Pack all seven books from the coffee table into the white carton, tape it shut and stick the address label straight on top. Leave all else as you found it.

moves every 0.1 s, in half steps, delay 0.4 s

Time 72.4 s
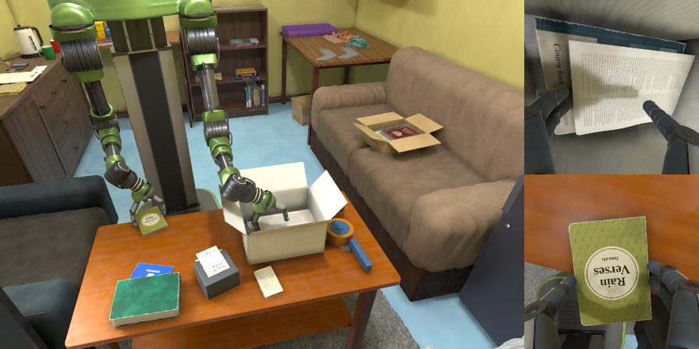C535 R378736505511596476415497448098t500443646i512557647m488559647e320667587 L507719476529595506594470519105t500555646i512432645m488433645e450663552

L481480497t500497500i500504500m500504500
L490454501499502502500t500489500i500511500m500511500
L491430506499504498500t500489500i500512500m500512500
L481400513501512489500t500489500i500512500m500512500
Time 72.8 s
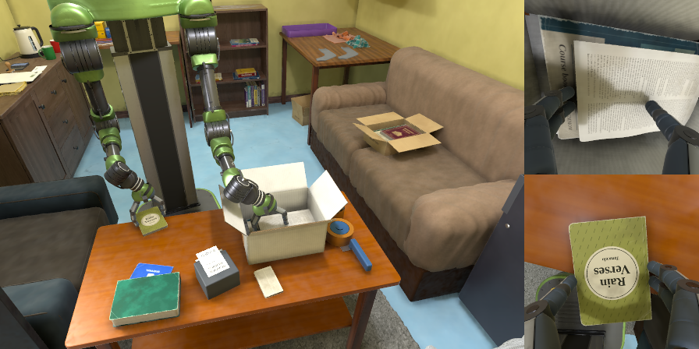C535 R378736505511596476415497448098t500443646i512557647m488559647e320667586 L505722476521598504596478519099t500557646i512442646m488441647e451662552

L467378523501520481500t500489500i500512500m500512500
L456364530502524477500t500489500i500512500m500512500
L453358533502526475500t500497499i500503500m500503500
L452356536501528473500t500486497i500511498m500511498
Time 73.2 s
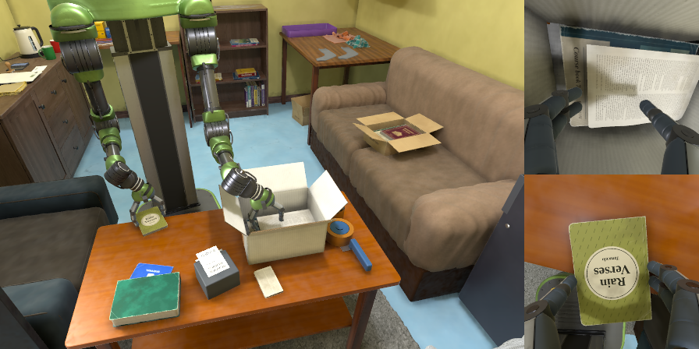C535 R378736505511596476415497448098t500443646i512557647m488559647e320667586 L503714476520598503596480518078t500547646i512453647m488452647e450663553

L453360535503528472500t500497500i500502500m500502500
L459374532502524475500t500487498i500511499m500511499
L465396526503520479500t500503501i500499501m500499501
L478434518
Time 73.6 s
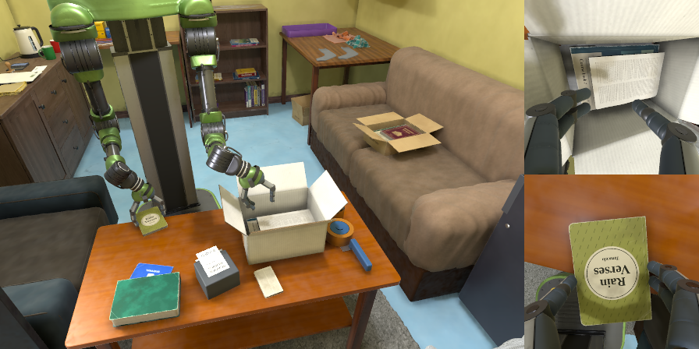C535 R378736505511596476415497448098t500443646i512557647m488559647e320667586 L496691480533594500594467504057t500537645i512463647m488463647e445667560

hold
hold
hold
hold
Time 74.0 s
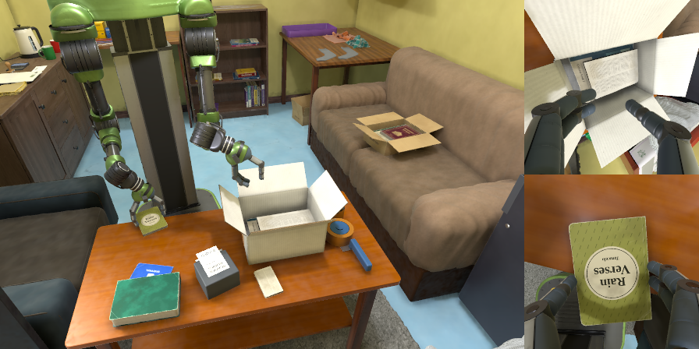C535 R378736505511596476415497448098t500443646i512557647m488559647e320667586 L490670485545589495589455491043t500530645i512470646m488469646e441669565

Rt500505501i500496501m500495501
Rt500501500i500500501m500500501
Rt500498500i500501500m500502500
Rt500497500i500502500m500503500
Rt500496500i500503500m500504500
Rt500492500i500508500m500508500
Rt500492500m500509500
Rt500494500m500508500
Rm500503500
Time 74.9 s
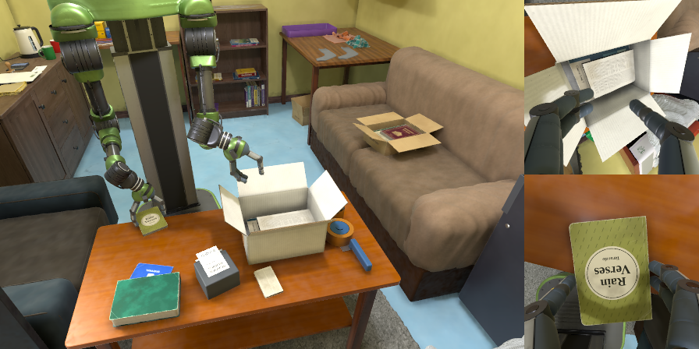C535 R378736505511596476415497448102t500441646i512559647m488561647e320667586 L489668485546588495588453490050t500534645i512467647m488467647e440670565

Rm500498500
Rm500496500
hold
R500492500m500498500 L493502512499502498500
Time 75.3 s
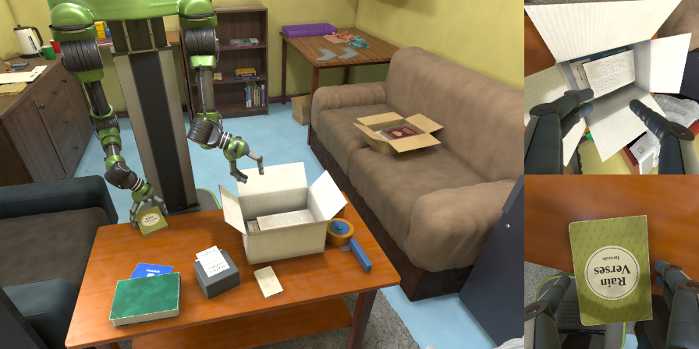C535 R378736506511597477415497448121t500432646i512567647m488572646e321667586 L489668485546588495588453490050t500534645i512467647m488467647e440670565

R501472502 L481502530498506499500
R496450493500504500500t500491499i500509499m500508499 L456512551497512497500
R489432480502512499500t500483493i500517493m500517493 L425528568496518493500
R476430448503528497500t500477487i500523487m500524487 L396546577496522491500
R460438411507548496500t500477485i500524485m500524485 L376556578493526489500
R445448380509566496500t500484489 L366564573493528489500
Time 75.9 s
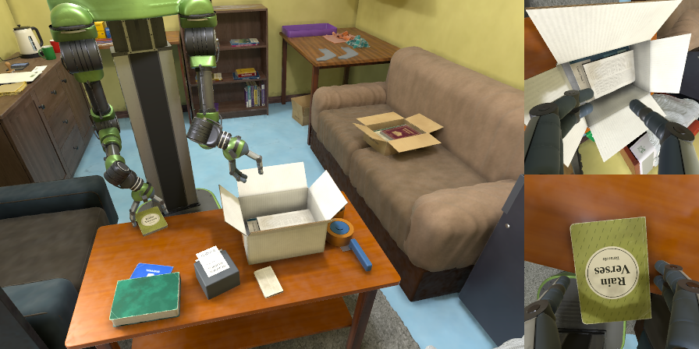C535 R378734505512597477415498448119t500431646i512568647m488567647e320667587 L488668487547588494587453489050t500534645i512467647m488467647e440670567

R437454364509574496500 L360568566493530489500
R433460358509576496500 L356572559494530491500
R433462358509576494500m500503498 L353576555494528491500
R433464358509576494500 L352578550494528491500
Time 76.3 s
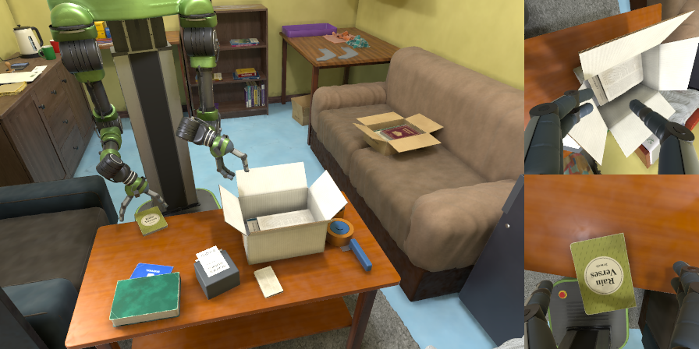C535 R374723498510597477408500460126t500407634i512591636m488591636e325668586 L473674498550586486583448480050t500534645i512467647m488467647e436675587

R433462358511578495500 L349580548494528491500
R433464358511578495500 L349580546494530491500
R433464358509578496500 L346580545494530491500
R433464358509576496500 L348582542494530491500
